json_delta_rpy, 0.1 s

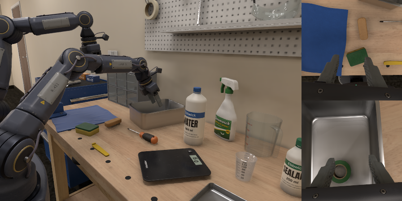R 722 -83 997, 47 -11 -88, -21 -98 1, 60. L 473 84 1163, 13 -2 -99, -8 -100 1, 45. Camera 31 -789 1281, 65 71 -27, 74 -67 1

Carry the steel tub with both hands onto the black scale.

{"right": {"position": {"x": 5.6, "y": -16.6, "z": 2.1}, "rotation": {"roll": -0.2, "pitch": -1.6, "yaw": -0.6}, "grip": 0.40}, "left": {"position": {"x": 19.7, "y": 0.9, "z": -14.5}, "rotation": {"roll": -0.2, "pitch": -1.5, "yaw": -0.8}, "grip": 0.38}}
